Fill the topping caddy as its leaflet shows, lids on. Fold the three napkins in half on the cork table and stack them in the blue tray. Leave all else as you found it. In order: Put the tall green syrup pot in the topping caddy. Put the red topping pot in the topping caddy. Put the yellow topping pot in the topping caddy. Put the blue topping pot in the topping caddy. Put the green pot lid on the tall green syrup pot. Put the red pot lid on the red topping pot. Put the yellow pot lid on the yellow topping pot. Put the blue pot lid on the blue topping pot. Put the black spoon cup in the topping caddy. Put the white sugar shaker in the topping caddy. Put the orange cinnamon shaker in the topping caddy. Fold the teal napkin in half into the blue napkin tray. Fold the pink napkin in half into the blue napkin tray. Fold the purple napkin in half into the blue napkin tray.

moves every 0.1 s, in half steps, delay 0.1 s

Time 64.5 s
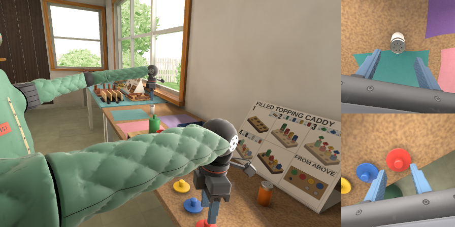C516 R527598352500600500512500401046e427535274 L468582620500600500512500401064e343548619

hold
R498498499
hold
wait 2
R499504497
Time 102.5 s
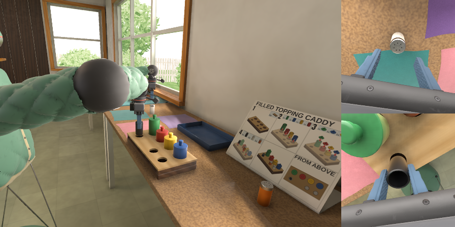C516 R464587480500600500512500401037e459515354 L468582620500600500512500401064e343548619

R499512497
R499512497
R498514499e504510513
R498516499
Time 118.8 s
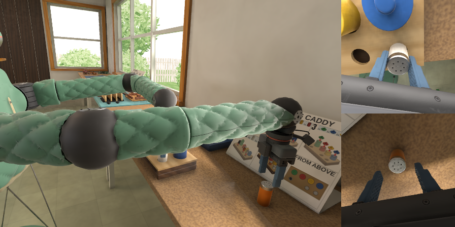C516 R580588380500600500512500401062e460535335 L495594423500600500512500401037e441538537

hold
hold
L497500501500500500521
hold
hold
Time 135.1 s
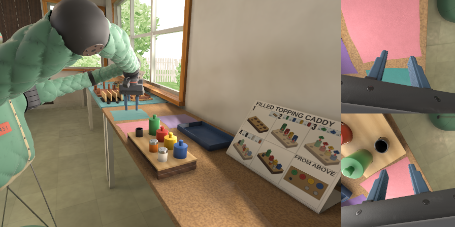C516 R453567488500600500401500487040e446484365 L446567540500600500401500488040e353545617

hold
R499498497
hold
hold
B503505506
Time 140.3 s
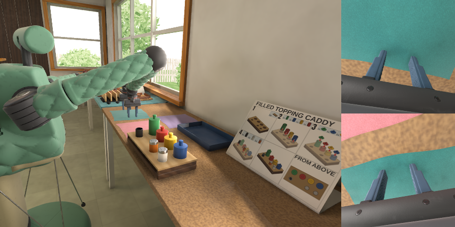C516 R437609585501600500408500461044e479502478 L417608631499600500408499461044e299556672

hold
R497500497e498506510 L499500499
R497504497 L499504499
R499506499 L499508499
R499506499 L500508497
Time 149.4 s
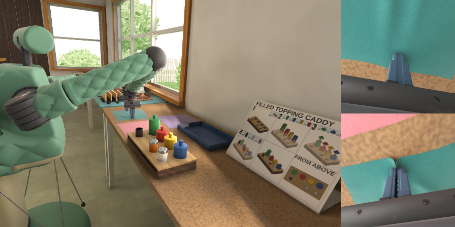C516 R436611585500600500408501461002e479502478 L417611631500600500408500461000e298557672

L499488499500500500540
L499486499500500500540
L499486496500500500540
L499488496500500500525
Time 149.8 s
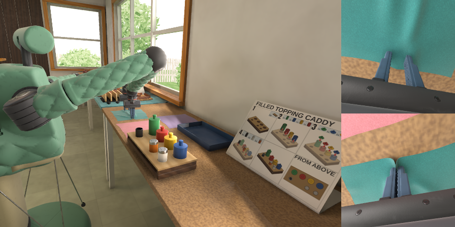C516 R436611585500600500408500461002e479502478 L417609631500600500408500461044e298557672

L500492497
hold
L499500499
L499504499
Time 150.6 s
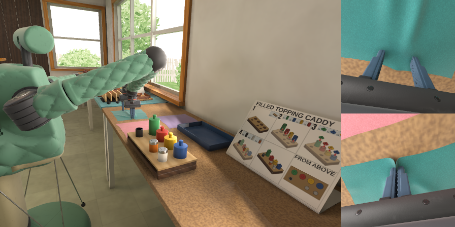C516 R436611585500600500408501461002e479502478 L417611631500600500408499461050e298558672

L499504499
hold
hold
hold
L497502497500500500495
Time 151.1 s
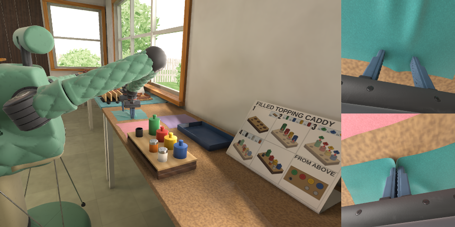C516 R436611585500600500408501461002e479502478 L417611631500600500408500461050e298558672

hold
hold
hold
L500502497500500500495
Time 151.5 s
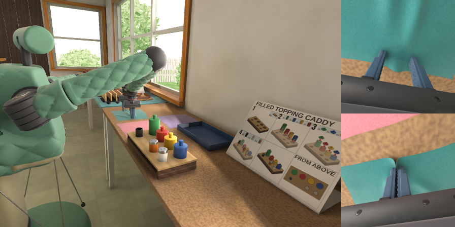C516 R436611585500600500408500461002e479502478 L417611631500600500408500461042e298558672

hold
hold
hold
L499502499500500500495
hold
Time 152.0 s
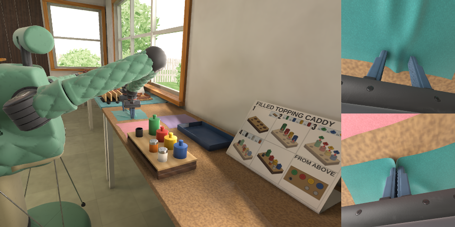C516 R436611585500600500408500461002e479502478 L417611631500600500408500461038e298558672

hold
hold
L499502499500500500495
hold
hold
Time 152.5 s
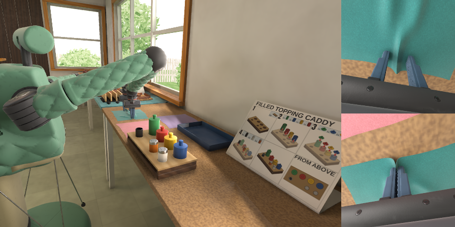C516 R436611585500600500408500461002e479502478 L417611631500600500408500461034e298558672

hold
L500502497500500500495
hold
hold
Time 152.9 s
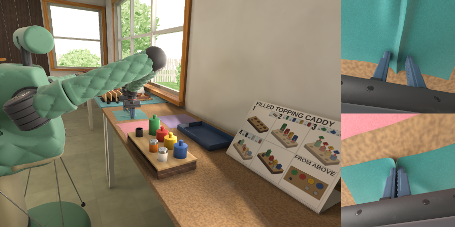C516 R436611585500600500408500461002e479502478 L417611631500600500408500461029e298558672

hold
L499502499500500500496
hold
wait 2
L499502499500500500495
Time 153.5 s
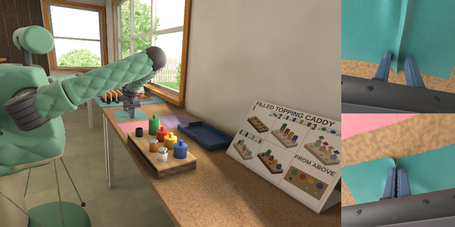C516 R436611585500600500408500461002e479502478 L417611631500600500408500461026e298558672

hold
hold
hold
L499502499500500500495
hold
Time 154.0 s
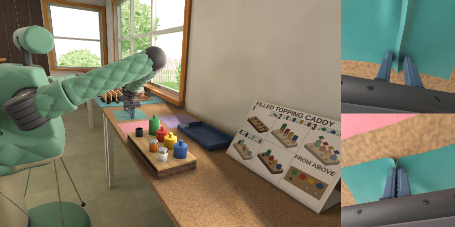C516 R436611585500600500408500461002e479502478 L417611631500600500408500461018e298558672

hold
hold
L499502499501500501495
hold
hold
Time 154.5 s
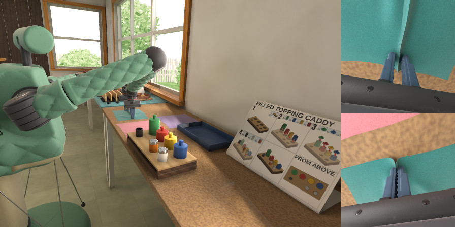C516 R436611585500600500408500461002e479502478 L417611631500600500408500461014e298558672

hold
L499502496500500500493
hold
L499502499500500500503
hold
L499502499499500501495
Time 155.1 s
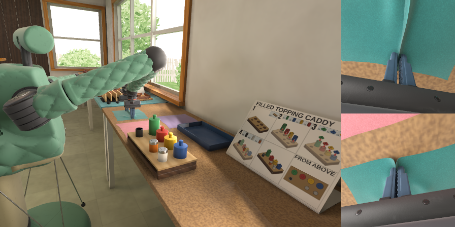C516 R436611585500600500408500461002e479502478 L417611631500600500408500461005e298558672

hold
L500502497500500500500
hold
hold
hold
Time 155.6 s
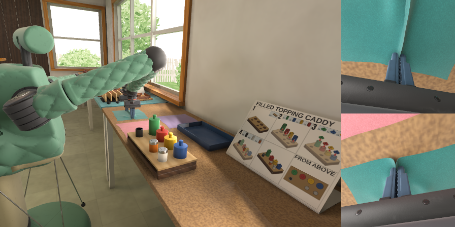C516 R436611585501600500408501461002e479502478 L417611631500600500408500461002e298558672

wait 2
R500494497 L499494499
R499482499 L499482499
R497472497 L500470497e504490502
R499464496 L499464496e507486502
R499464496 L499462496
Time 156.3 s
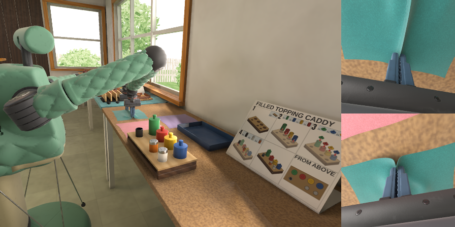C516 R436606585501600500408500461002e479500477 L417606631500600500408500461002e298555672

R499464499 L499462499
R500464500 L499462499
R500464497 L500464497
R499464496 L500464497
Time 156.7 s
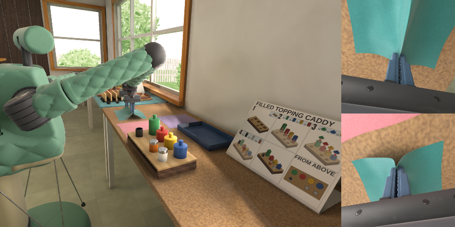C516 R436600585500600500408500461002e478497475 L417600631500600500408500461002e299554672

R497464497e494490503 L500464497
R499466499 L499464499
R499466499 L499464499
R500464497 L499464499
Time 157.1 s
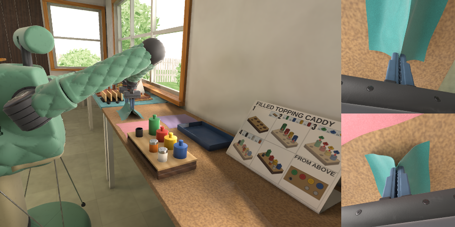C516 R436591585500600500408500461002e477493473 L417591631500600500408500461002e299552672

R500464497 L500464497
R497472497 L500470497
R497478497 L500476497
R499486499 L499484499
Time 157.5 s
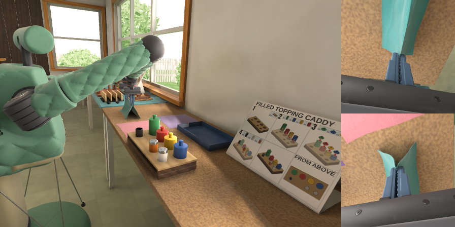C516 R436585585500600500408500461002e476491471 L417585631500600500408500461002e300550672

hold
hold
L499498496
hold
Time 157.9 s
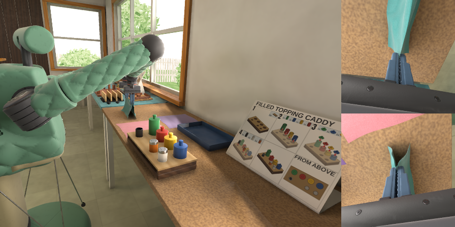C516 R436585585500600500408500461002e476491471 L417585631500600500408500461002e300550673

hold
hold
hold
R507494502 L507496502
R517492506 L517492506
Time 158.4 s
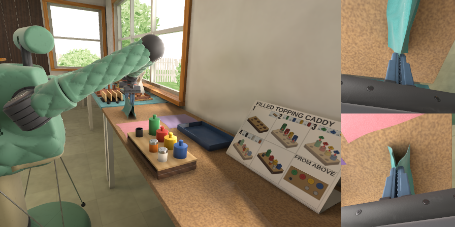C516 R437585585500600500408500461002e476491471 L418585631500600500408500461002e301550673

R525492510 L525490510
R528492512 L528492512
R529494514e502514517 L529496514e527496500
R529500514e502516517 L529500514
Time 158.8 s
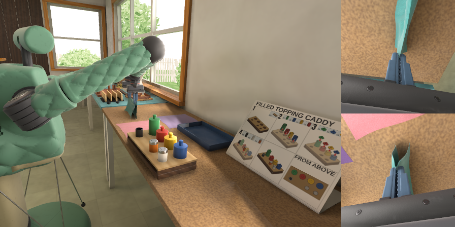C516 R443584589500600500408500461002e476492472 L424584635499600499408499461002e306550673

R528504512e505522517 L528504512
R528508512e506526519 L528508512
R526512511e506524519 L525510512
R526514511 L525512512
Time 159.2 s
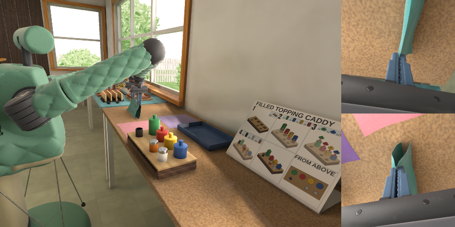C516 R449586592500600500408500461002e477495474 L430586638499600500408499461002e311550673

R524514511 L524514511
R524518511 L522518509
R522520509 L522520509
R522520509 L522520509
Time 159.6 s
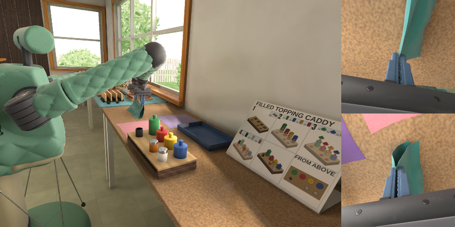C516 R455591595500600500408500461002e478499476 L435591641500600500408499461002e315551673

R521522508 L521522508
R518524508 L518522508
R519522509 L518522508
R519522509 L519522509
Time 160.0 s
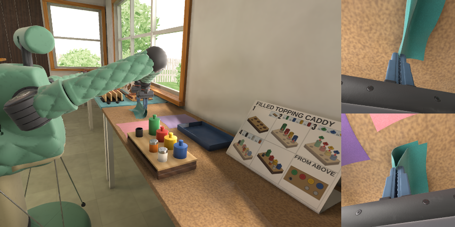C516 R460596598500600500408500461002e480503478 L440597644500600500408499461002e318553673

R518524508 L518522508
R518524508 L518522508
R517522506 L518522508
R514520506 L514520506e520508498
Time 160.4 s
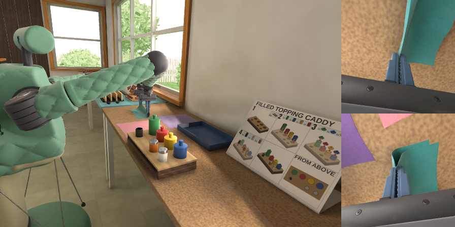C516 R464602600500600500408500461002e481508480 L444602646499600500408499461002e321555672

R513518505 L511518503e520504498
R510516502 L508516503
R507516502 L508514503
R507514502 L508514500
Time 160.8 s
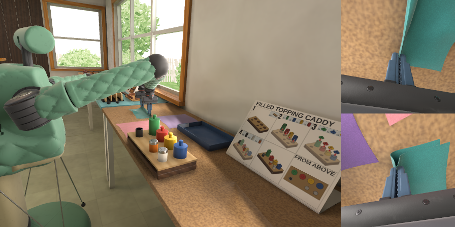C516 R466607601500600500408500461002e481511481 L446607647500600500408500461002e323556672

R507514502e499520520 L507514499
R507512502 L506512500
R504506499 L503506500
hold
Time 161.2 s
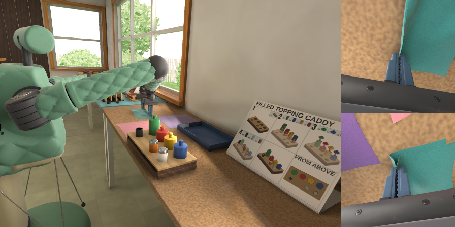C516 R468610602500600500408500461002e481512483 L448610648500600500408499461002e324557672

L499496499
hold
hold
R497490497 L499488499
R497480497 L497478497
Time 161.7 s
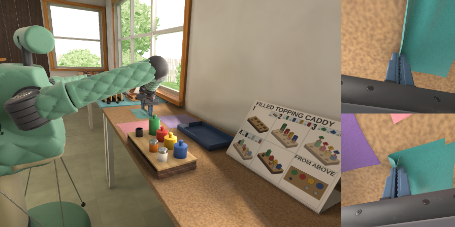C516 R467609602500600500408500461002e481512482 L448610648500600500408499461002e324557672

R499470496 L496468496
R497460494 L497460494
R495452494 L497452494
R495446494 L496446493
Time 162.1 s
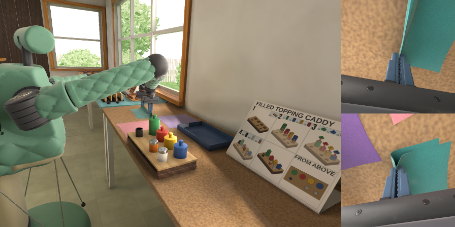C516 R467603601500600500408500461002e481508480 L447603647500600500408500461002e324555672

R495444494 L495442494
R495444494e491484502 L495444494e510482499
R496444493e491482502 L496444493
R498444491 L499442493
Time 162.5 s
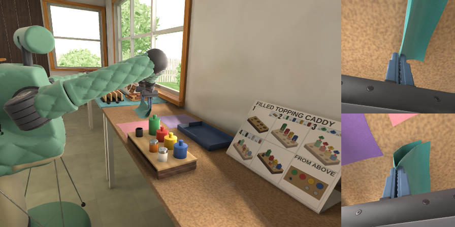C516 R466590600500600500408500461002e479502478 L446590646500600500408500461002e324550672

R503444489 L505444487
R511448485 L509446483
R521454478 L518452478501498499500
R529456473500498497500 L528456471
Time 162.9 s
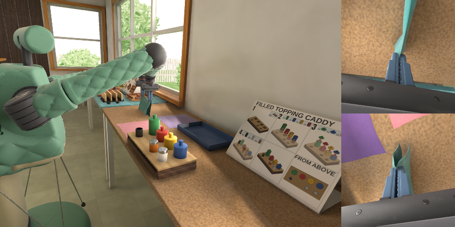C516 R468580598500600500408500461002e479497473 L448580644500600500408500461002e328547671

R540464463502498496500 L540464463502498496500
R554470456503498494500e510498464 L550470454503498494500
R563480450503496494500e513504461 L557478447503498494500e569488483
R564484449502496496500e516510461 L562484446502498496500
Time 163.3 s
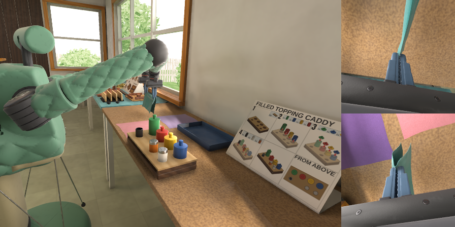C516 R480573589504600502409504459002e481495463 L460573635503600502409504459002e340543669

R569486448502498496500e517512460 L565484446503498494500
R567486449503498494500e516512461 L563486447503496494500
R566484448502498493500 L562486446502496493500
R566484448500498494500 L562486446
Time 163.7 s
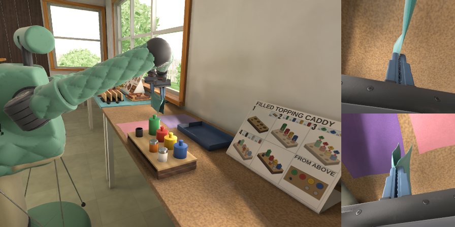C516 R494570579507600503410508458002e484495450 L473570625506600503410507457002e355541664

R566488448502496496500 L562486446503498494500
R565490446503496494500 L560488444503496494500
R565490443503498494500e510514461 L560488442503496494500e571494465
R563488445503498494500e509512465 L558490442503498494500e569492463
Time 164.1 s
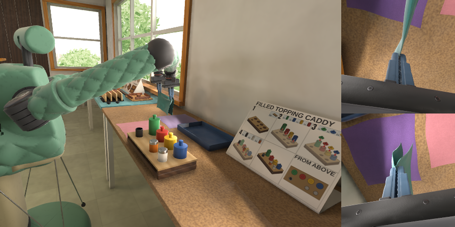C516 R509568568511599505411512455002e486496438 L487568613509599505411511456002e370539658

R562490443502498496500e510518464 L558490442503500494500e570496460
R559492443502500496500e510520466 L556492443502500496500e568500459
R558492442502500496500e509520465 L558492442502498496500e568500456
R553494443502500496500e508520468 L555492441502500496500e567500455
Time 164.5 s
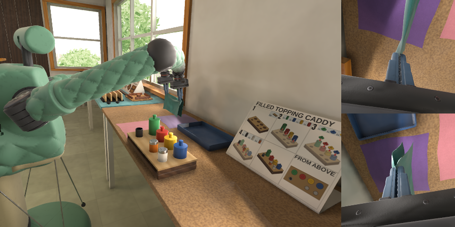C516 R523567556514599507412515455002e487498427 L500567600512599507412514455002e383536650

R555494441502500496500e510522466 L555494441502500496500e566502450
R555494439502500496500e508522468 L555496439502500496500e566502450
R555496439e507522469 L552498438502500496500
R552498441502500496500e507524472 L551496440502500496500
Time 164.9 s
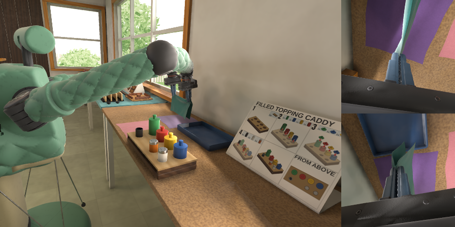C516 R536567543516598508412518455002e487500417 L513567587515599508412517455002e396535640

R550498443e507524472 L552496441502500496500
R549496441502500496500e507524472 L552498441503500494500
R549496441502500496500e505522473 L549498441
R549498441502500496500e505522476 L546498441502500496500
